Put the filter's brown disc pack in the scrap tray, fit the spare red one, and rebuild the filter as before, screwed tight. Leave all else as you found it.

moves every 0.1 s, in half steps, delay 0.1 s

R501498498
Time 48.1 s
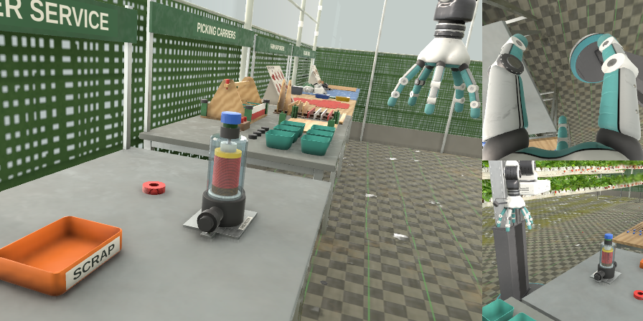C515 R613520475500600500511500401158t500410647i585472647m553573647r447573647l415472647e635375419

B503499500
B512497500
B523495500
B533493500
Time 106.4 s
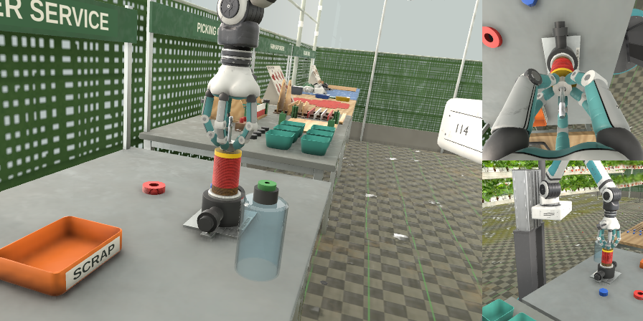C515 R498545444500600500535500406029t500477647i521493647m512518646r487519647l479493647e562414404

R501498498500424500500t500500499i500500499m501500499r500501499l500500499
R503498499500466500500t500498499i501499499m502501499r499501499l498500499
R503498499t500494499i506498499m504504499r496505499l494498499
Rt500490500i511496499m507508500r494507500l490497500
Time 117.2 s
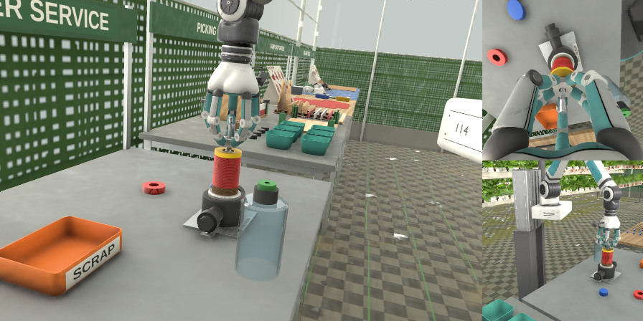C515 R498543444500600500508500400026t500480646i519493646m512517646r487518646l480494646e563413404

R503500499500398500500
R503500499500418500500
R503498499500458500500
R503498499
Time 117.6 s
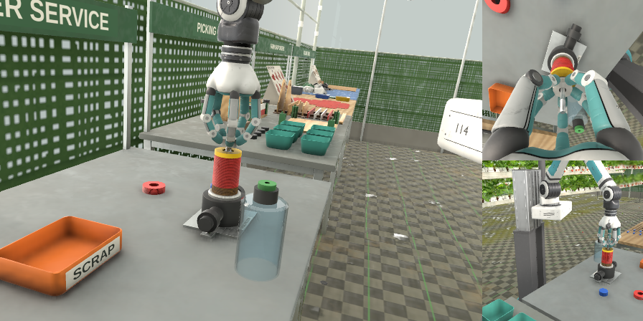C515 R498543444500600500567500426026t500480646i519493646m512517646r487518646l480494646e563413403

hold
hold
R503488499
R503474499
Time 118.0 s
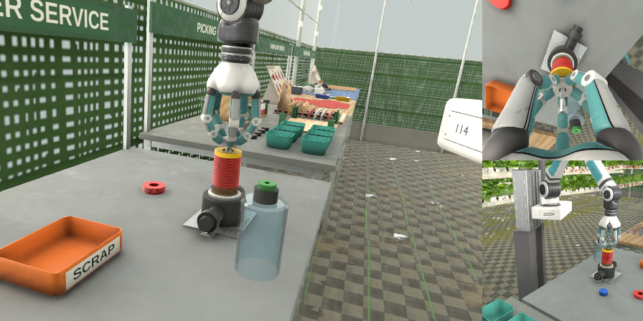C515 R498543444500600500569500427026t500480646i519493646m512517646r487518646l480494646e563413403

R503452499
R503436499
R502430501500502500500
R498434499498508499500i475510483m484475481r517475480
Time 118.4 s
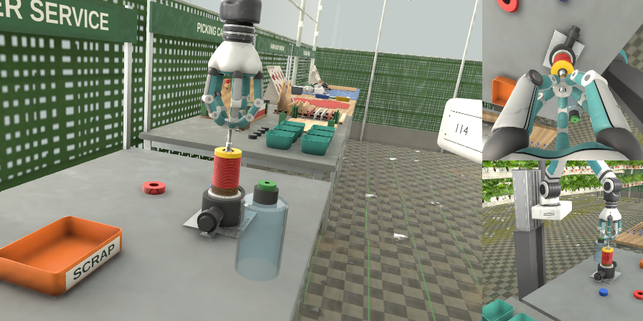C515 R498532443500600501568500427026t500480646i519493646m512517646r487518646l480494646e567409401

R487450501498528499500
R473472503500550500500
R456500505500572500500
R442520506500588500500
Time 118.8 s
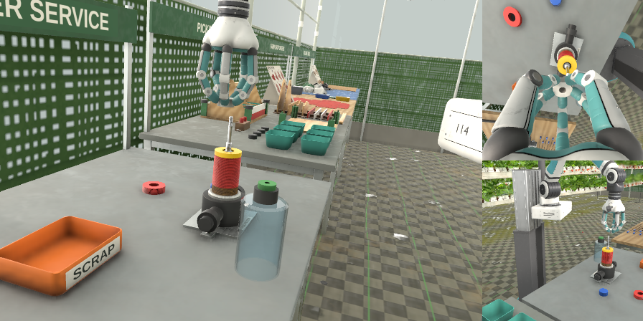C515 R494523444500600500545500411026t500480646i519493646m512517646r487518646l480494646e570408399

R440536507500594500500
R442546506500598500500
R448552506501600503500
R453554506501600503500
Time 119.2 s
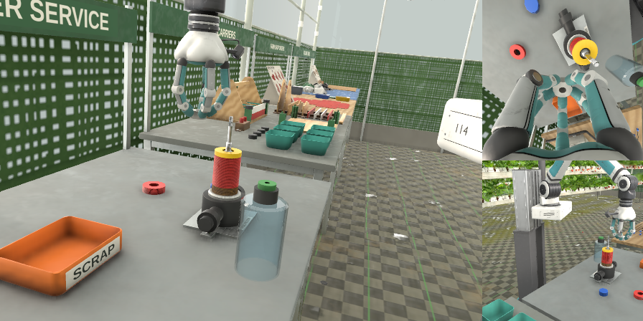C515 R480532446501600500474500404026t500480646i519493646m512517646r487518646l480494646e558416403

R458558503500598500500
R461562502500598500500
R464564504502600501500
R471566504501600503500
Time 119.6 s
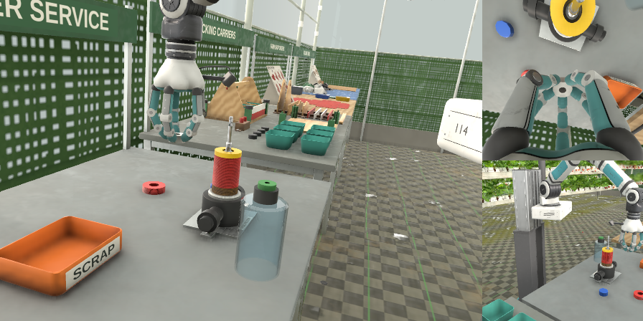C515 R470546447501600500415501448026t500480646i519493646m512517646r487518646l480494646e548427407

R475568503501598503500
R478570500500598500500
R483572500500600500500
R487572500501598503500
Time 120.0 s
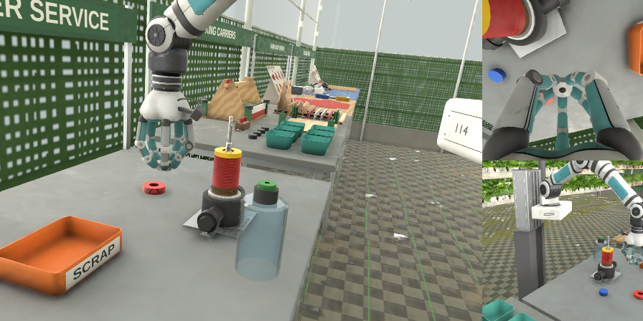C515 R464562447501600499402501521026t500480646i519493646m512517646r487518646l480494646e540439410

R494570500501594503500
R498568499500586500500
R500560500500556500500
R500550500502524501500
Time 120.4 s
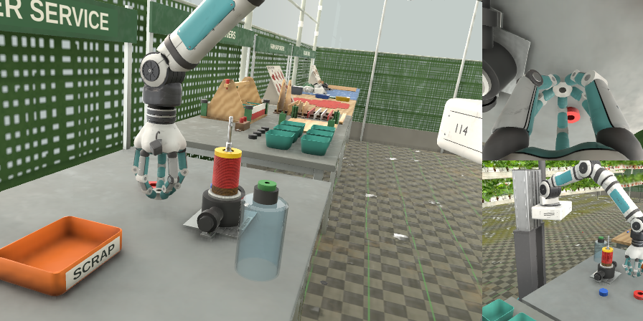C515 R463578447501600499437501577026t500480646i519493646m512517646r487518646l480494646e535451412

R500532500
R503518499499500502500
R503506499499498502500
Rt499516491i481508488m488481487r514481486l521507487
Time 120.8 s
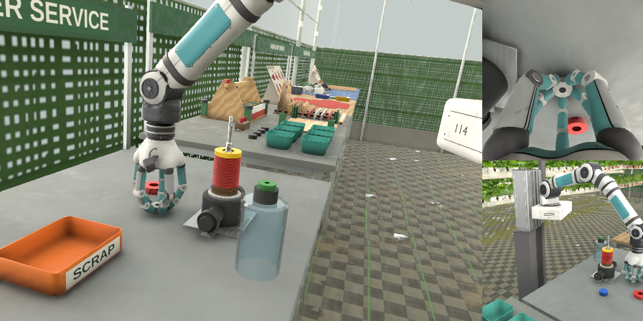C515 R463585448500600500441500581026t500480646i519493646m512517646r487518646l480494646e533457413

R503498499500496500500t500506498i493503497m496493497r505493497l507503497
R503498499500496500500t500499500i500500501m500501500r500500501l499500500
R503500499500496500500i501500500r499500500
Rt500499499m500500499r500500499
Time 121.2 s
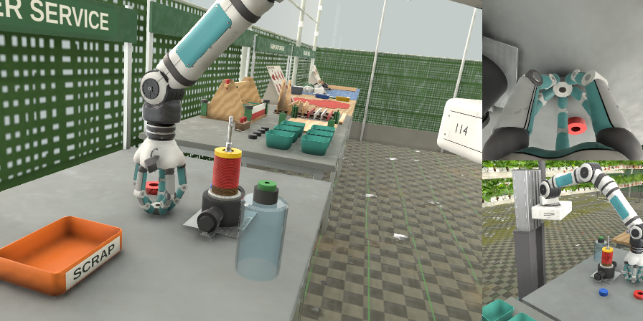C515 R463585448500600500439500579030t500478647i521493647m513519647r486519647l478493646e533457413

R503500499500498500500i501500499m500500499r500500499l500500499
Rt500497499i502499499m502502499r499502499l498499499
Rt500493500i507498500m505506500r496506500l493498500
Rt500489500i511496500m508509500r493510500l488496501
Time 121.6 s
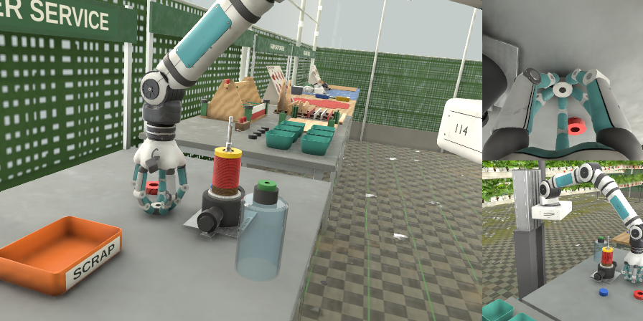C515 R463585447500600500438500579033t500476646i522492646m514520646r485521646l477493645e533457413

Rt500490500r494508500
Rt500499500i502500500m501501500r500501500l499499500
R500486500500502500500t500499500i502500500m501501500r500500501l499500500
R500470500500504500500t500497500i504499500m502503500r498502500l497499500
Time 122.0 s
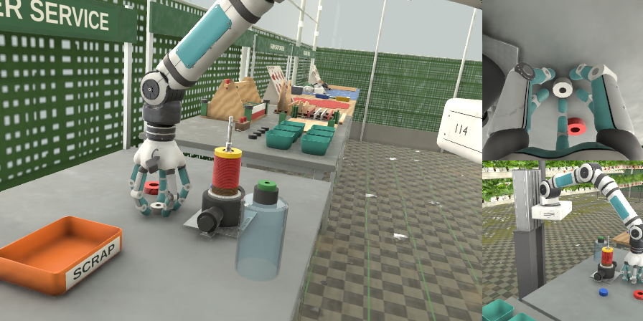C515 R463585447500600500438500579050t500467646i531490646m520527646r480528646l468490646e533457413

R503444499t500491500i508497500m505507500r495506500l492498500
R504420500500498500500t500491500i509497501m505508500r495507500l491497500
R507404498500492500500
R511398498500488500500t500497500
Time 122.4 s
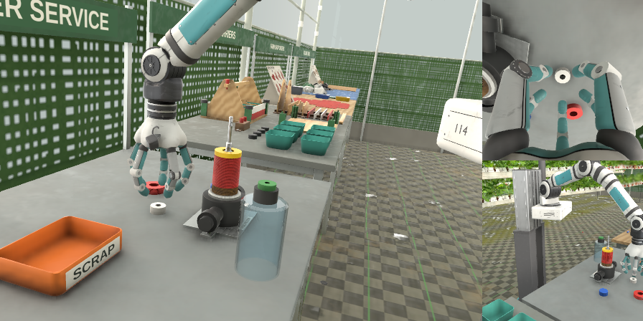C515 R463571448500600500438500579065t500459646i538487646m524533646r476533647l462488646e535449412

R516396497500488500500
R522396498500488500500i501500500
R531398497500486500500
R538402495501486498500
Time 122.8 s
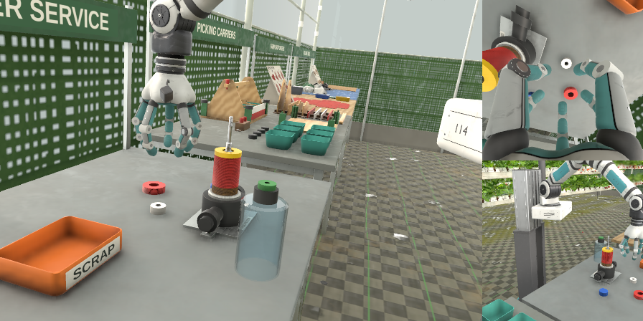C515 R467548447499600500431499572069t500457646i540487647m525535646r475534647l459487646e543434408

R550408493499488497500
R562416494498488499500
R576432492500488500500
R587450490501488498500
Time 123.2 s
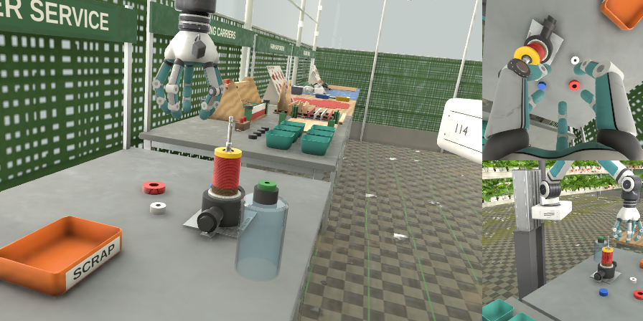C515 R479529446499600500424500565069t500457646i541487647m525535646r475534647l459487646e556419404

R587476490501488498500
R580502492500490500500
R556526493498492499500
R527544497
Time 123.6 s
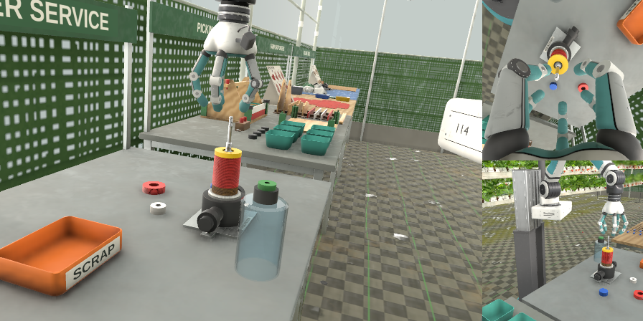C515 R497526444499600500419499558069t500457646i541487647m525535646r475534647l459487646e569408399

R508564501
R502580501
R501580498
R501568498
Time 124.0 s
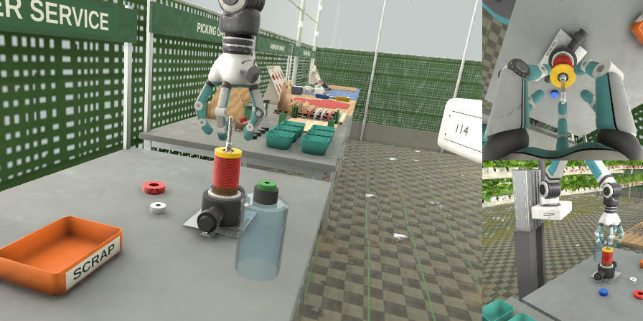C515 R498542444500600499418501558069t500457646i541487647m525535646r475534647l459487646e565411403

R503548499
R503532499i499500500r501499500
R503516499502498501500t500504500i496501500m498497500r503496500l504501500
R502504501500496500500t500507500i492502500m496494500r505494500l507502500
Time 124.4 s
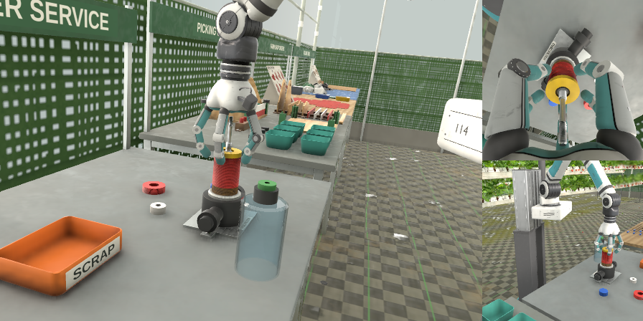C515 R498552444500600500418500557069t500457646i540487647m525535646r475534647l459487646e559416406

R502498501500496500500t500510500i490503500m494492500r506492500l510503500
Rt500511500i489504500m494491500r506491500l511504500
R503498499500498500500t500504500i495502500m497495500r503495500l504501500
R503498499500496500500i498501499m500499500r501498499
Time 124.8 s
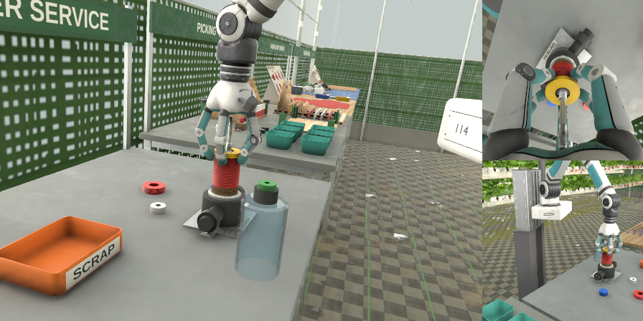C515 R498552444500600500417500556051t500467647i532489648m520528647r480528648l468490647e559417406

Rt500505498i491503496m496494497r506492496l508502497
Rt500511496i484505493m492488494r510486493l515505494
Rt500514494i480507491m489484492r513483491l519507491
Rr512483491
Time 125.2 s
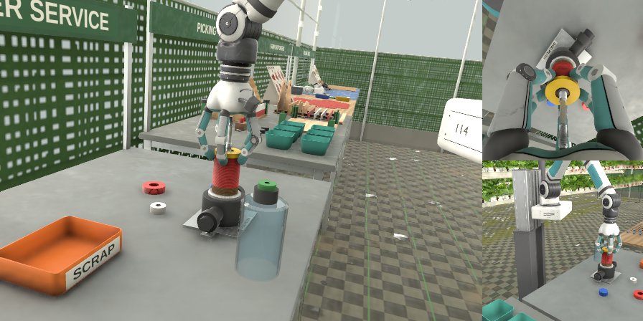C515 R498552444500600500416500554049t500467647i531489647m519527646r481527647l469489647e559417406

hold
R503492499
R503482499
R501462498
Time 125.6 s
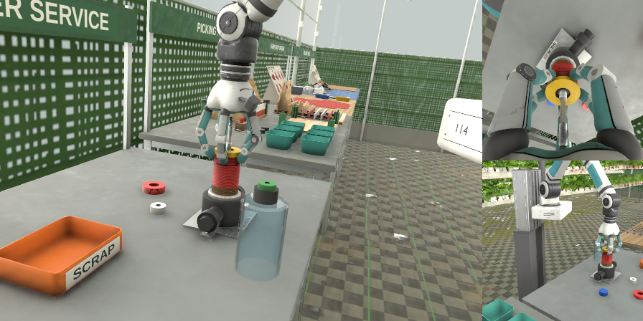C515 R498551444500600500416500554049t500468646i531490647m519527646r481527647l469490646e559417406

R500442500
R502426501
R502418501
R503418499
